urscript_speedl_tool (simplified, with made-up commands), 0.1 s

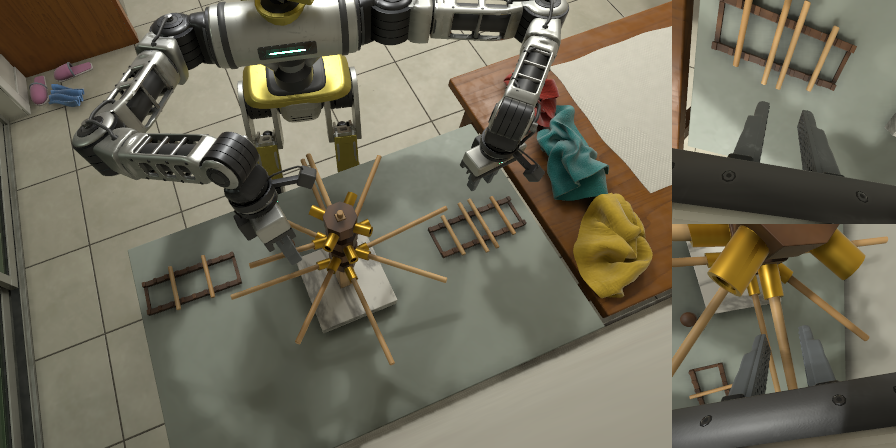R -106 697 273, 28 92 -26, 43 -36 -83, 30. L 275 833 477, 0 100 0, -88 0 -47, 30. Base. Camera 1005, -4 91 42, 100 4 0

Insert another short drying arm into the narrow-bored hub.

right: speedl(in_tool([-0.004, 0.000, -0.054, 0.00, 0.00, 0.00]), a=5)
right: rq_move(186)
left: speedl(in_tool([0.030, 0.028, 0.028, -0.07, 0.18, 0.17]), a=5)
left: rq_move(186)
set_base([0.000, 0.000, 0.00])
